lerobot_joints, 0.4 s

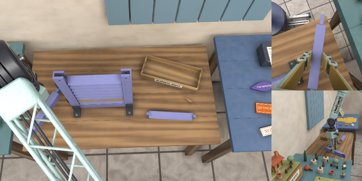R joints -25 59 98 14 27 53, 723 364 104, -10 7 -99, 64 77 -1, 35. Torso joints 209. Camera 215 -14 1428, 36 -8 -93, -22 -98 0
{"j1.pos": -25.1, "j2.pos": 58.8, "j3.pos": 98.3, "j4.pos": 13.5, "j5.pos": 27.3, "j6.pos": 52.8, "grip.pos": 20, "t1.pos": 209.1}

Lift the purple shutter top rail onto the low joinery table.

{"j1.pos": -25.3, "j2.pos": 63.4, "j3.pos": 97.6, "j4.pos": 16.7, "j5.pos": 22.7, "j6.pos": 50.1, "grip.pos": 15, "t1.pos": 209.3}
